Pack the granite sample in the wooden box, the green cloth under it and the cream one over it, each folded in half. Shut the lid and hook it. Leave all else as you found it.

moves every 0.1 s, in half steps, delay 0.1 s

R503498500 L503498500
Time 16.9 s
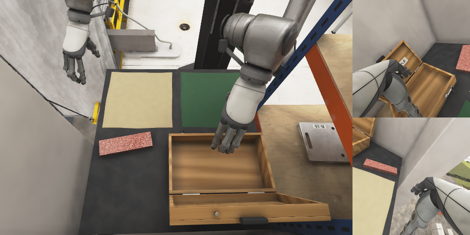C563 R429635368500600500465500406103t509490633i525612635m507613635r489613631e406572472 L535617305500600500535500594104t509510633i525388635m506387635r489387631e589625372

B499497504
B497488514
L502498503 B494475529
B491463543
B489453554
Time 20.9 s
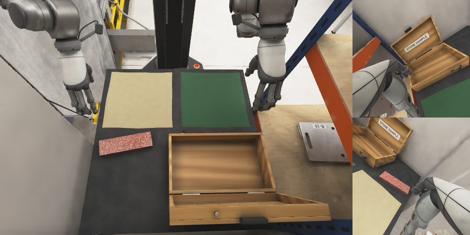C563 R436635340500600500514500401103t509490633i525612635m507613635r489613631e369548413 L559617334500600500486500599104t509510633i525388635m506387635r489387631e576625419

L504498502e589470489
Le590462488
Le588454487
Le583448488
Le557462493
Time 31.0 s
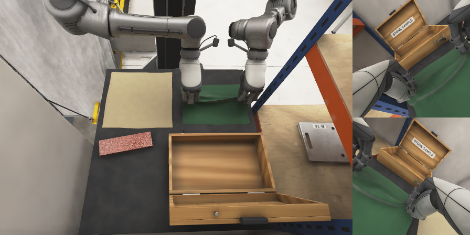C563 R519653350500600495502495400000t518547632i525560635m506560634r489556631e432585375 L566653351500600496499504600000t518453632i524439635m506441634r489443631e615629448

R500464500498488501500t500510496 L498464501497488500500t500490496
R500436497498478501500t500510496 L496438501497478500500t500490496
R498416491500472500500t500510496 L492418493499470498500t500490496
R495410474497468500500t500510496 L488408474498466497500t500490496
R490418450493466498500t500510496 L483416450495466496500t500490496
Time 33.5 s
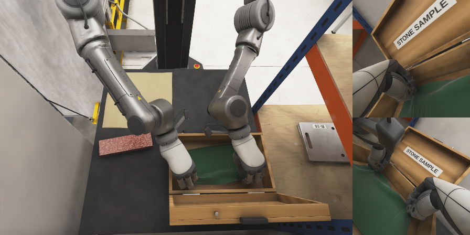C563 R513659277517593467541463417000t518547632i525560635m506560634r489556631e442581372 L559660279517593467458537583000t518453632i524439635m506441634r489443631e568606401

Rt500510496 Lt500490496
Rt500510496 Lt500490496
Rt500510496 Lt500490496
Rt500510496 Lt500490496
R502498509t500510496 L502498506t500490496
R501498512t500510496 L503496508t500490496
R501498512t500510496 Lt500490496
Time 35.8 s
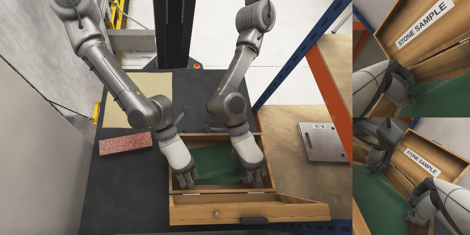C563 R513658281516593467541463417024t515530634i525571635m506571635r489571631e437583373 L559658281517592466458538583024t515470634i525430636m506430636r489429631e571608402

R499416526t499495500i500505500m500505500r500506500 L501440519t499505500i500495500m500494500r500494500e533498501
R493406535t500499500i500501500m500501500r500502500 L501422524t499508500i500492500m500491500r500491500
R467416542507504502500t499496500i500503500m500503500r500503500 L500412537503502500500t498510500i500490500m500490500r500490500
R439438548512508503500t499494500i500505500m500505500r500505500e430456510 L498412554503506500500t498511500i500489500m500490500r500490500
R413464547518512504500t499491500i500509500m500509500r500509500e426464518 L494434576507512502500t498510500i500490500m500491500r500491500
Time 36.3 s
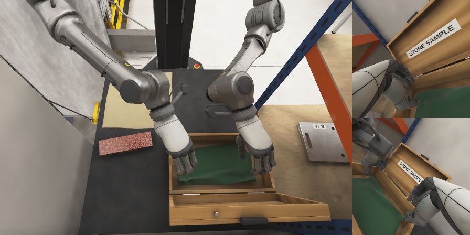C563 R508638288515594468540465415031t515527634i525574635m506575635r489575631e424573373 L558641288516593466459537583044t514479634i525419636m506419636r489418631e580610405

R397486546522514506500t498490500i500511500m500510500r500510500 L491460596511518502500
R391494544523516508500t498489500i500511500m500511500r500511500 L491478606514522502500e559530549
R391496544523516508500t498489500i500511500m500511500r500511500 L489484610514522502500e557526550
R392498545522514506500t498489500i500511500m500511500r500511500 L491488612515522504500e553524548
R393506544522514506500m500508500 L491488612515524504500e547522547
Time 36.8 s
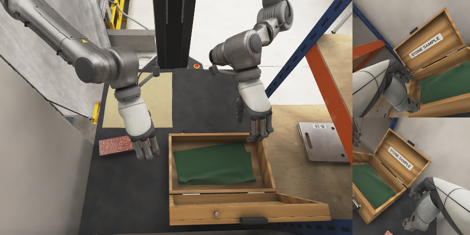C563 R481635300507598483529482406065t512510634i525592636m506592636r489592631e404564380 L556633313509596472473529592060t512487634i525411636m506412636r489411631e595617416

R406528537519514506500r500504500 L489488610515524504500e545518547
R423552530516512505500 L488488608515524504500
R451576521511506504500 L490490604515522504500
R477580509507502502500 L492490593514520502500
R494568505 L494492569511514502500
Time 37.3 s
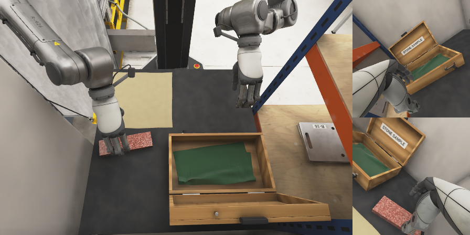C563 R462647308502600496521496402076t511505634i525597636m506598635r489598632e393563387 L552630340502598482492518598060t512487634i525411636m506412636r489411631e607623429

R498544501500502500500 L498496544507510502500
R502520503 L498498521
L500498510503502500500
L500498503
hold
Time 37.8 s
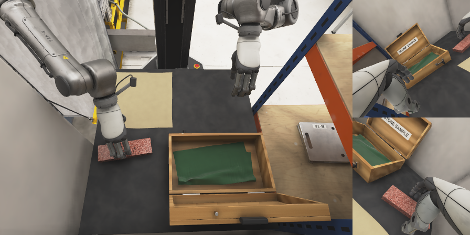C563 R462655308503600497521496402076t511505634i525597636m506598635r489598632e395569387 L552629348500599486498514599060t512487634i525411636m506412636r489411631e609624433

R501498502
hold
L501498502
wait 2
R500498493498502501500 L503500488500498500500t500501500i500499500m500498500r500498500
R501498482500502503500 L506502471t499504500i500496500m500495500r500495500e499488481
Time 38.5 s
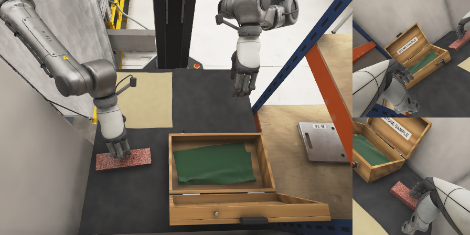C563 R461655308502600497521496402076t511505634i525597636m506598635r489598632e395569387 L552629348500599486498514599060t512487634i525411636m506412636r489411631e609624433

R502498469500504503500 L508504444500496500500t499508500i500492500m500492500r500492500e493480468
R503498460498506504500 L510504420500494500500t498510500i500490500m500490500r500490500e485476456
R502496456496506505500 L513506403500492500500e476472448
R503496458499506506500 L514506395498492501500e473468443
R499496466498506504500 L516504394498492501500
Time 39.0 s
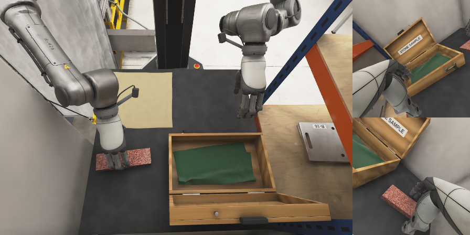C563 R461655298499600496517496401076t511505634i525597636m506598635r489598632e401570383 L554631329501599488493512599082t511498634i525400636m506400636r489400631e606619424

R502496476498504504500 L516504394498492501500i500499500
R500496487 L516504394498492501500
L513510396498492501500
L514526405497492500500
L512544422497492500500
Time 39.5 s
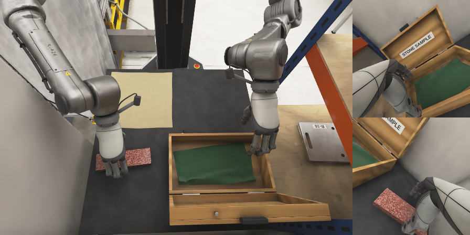C563 R461655293497600495514496401076t511505634i525597636m506598635r489598632e405570380 L557634301501599489486511598083t511498634i525399636m506400636r489399631e597609409

L508566457
L505578486e477512502
L504580505e486520511
L502568506
L501554504
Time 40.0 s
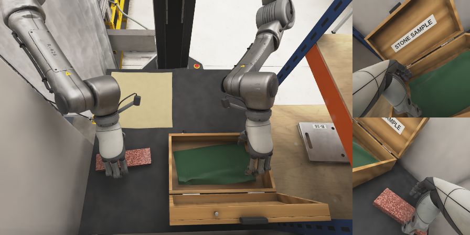C563 R461655293497600495514496401076t511505634i525597636m506598635r489598632e405570381 L558651293502599488484512598083t511498634i525399636m506400636r489399631e589608406

L500540503
L502526503
L502516503
hold
hold
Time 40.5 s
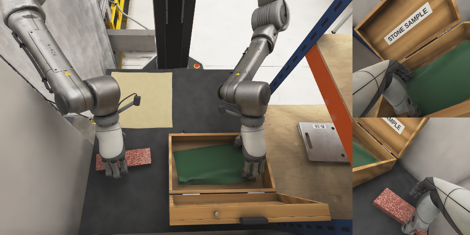C563 R461655293497600495514496401076t511505634i525597636m506598635r489598632e405570381 L558660293502599488484512598083t510499634i525399636m506400636r489399631e587611407

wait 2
Lt500500499
R503496500
R502496499
Lt500501500
R501496502
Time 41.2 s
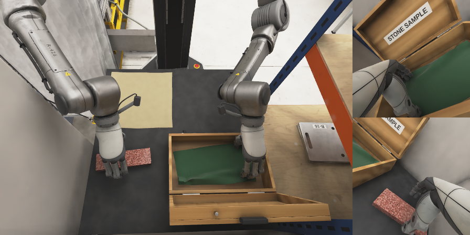C563 R461655293497600495514496401076t511505634i525597636m506598635r489598632e405570380 L558660293502599488484512598083t511499633i525399636m506400636r489399631e586611407

hold
hold
R502498503 L502502503
L502504503
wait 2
L502504496
L503504490
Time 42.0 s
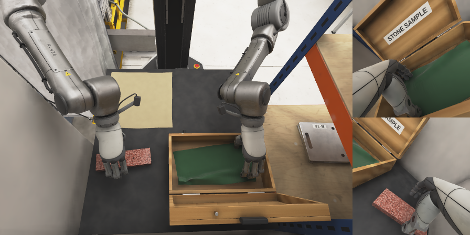C563 R461655293497600495514496401076t511505634i525597636m506598635r489598632e406570380 L558660293502599488484512598084t511499634i525399636m506400636r489399631e586611407

L505502484t500499501
L506502481t500497501
L507500480t501496501
L507500480t501494501
L507500482t500493501i500502500m500501500r500502500
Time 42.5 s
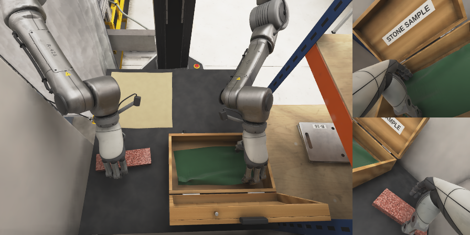C563 R461655293497600495514496401076t511505634i525597636m506598635r489598632e406570380 L559660288501599489484511598086t510502634i525399636m506400636r489399631e583608404

L505498486t500487501i500506500m500503499r500505500
L504494492t501482501i500509501m500505500
L503486498t500501500i500497500m500498500r500497500
L502466506t499509498
L501446512t499505499i500499499m500502500r500503500
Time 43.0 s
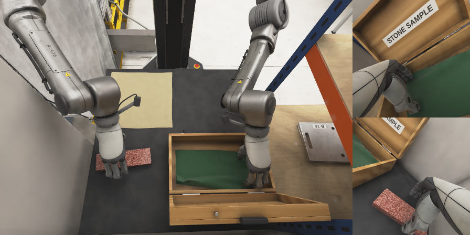C563 R461655293497600495514496401076t511505634i525597636m506598635r489598632e406570380 L560659285502599488484512598075t511492635i525403636m506401636r489401631e581605401

L500426520t501495500i500506500m500508500r500509500
L499412528t502490500i500510500m500511500r500510500e537488500
L493408548t500496500i500501500m500501500r500504500
L488412568500502500500t501485499i500508500m500503500r500503500
L486436592500506500500t500499500i500501500
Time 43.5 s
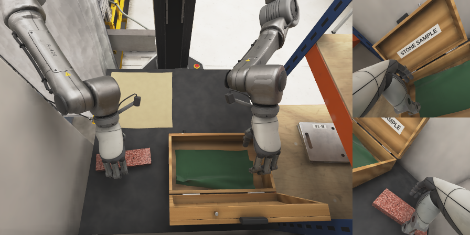C563 R461655293497600495514496401076t511505634i525597636m506598635r489598632e405570380 L559639293502599487484513598065t512489634i525408636m506408636r489409631e590605404

L487462610502508499500t500497500i500502500
L487484620502508499500t499505500i500500499e546542555
L487490620500508500500i500501500
L488492621502510499500
L487492620503510500500
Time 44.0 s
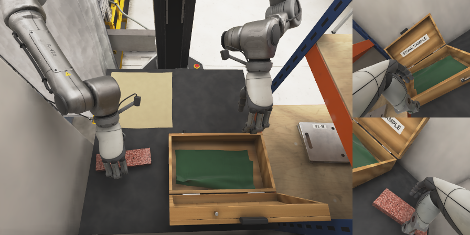C563 R461655293497600495514496401076t511505634i525597636m506598635r489598632e405570380 L555631321501599485490515598060t512487634i525411635m506411636r489411631e603615417

L487492617503510500500
L488492608503508500500e525524551
L492494583502506499500e520514537
L493496555502504499500
L495500526
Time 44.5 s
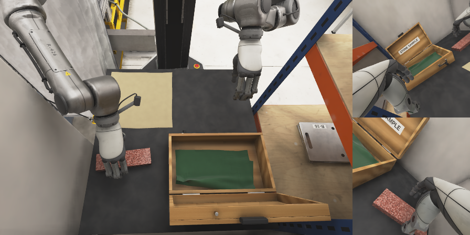C563 R462655293497600495514496401076t511505634i525597636m506598635r489598632e406570380 L552629346501599485497515599060t512487634i525412636m506411636r489411631e609623431

L500500510
hold
hold
L503498488498500501500t500502500i500498500m500499500r500498500
L506500471497500500500t500503500i500497500m500498500r500497500
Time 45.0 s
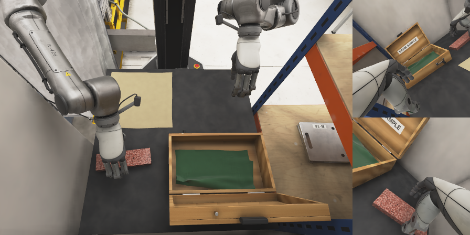C563 R462655293497600495514496401076t511505634i525597636m506598635r489598632e406570380 L552629348501599486497514599060t512487634i525411636m506411636r489411631e610624433

L512502442493498498500
L515502416492496496500
L519502401489496496500m500499500
L520502393488496497500e485470454
L522504392488496497500e483468450
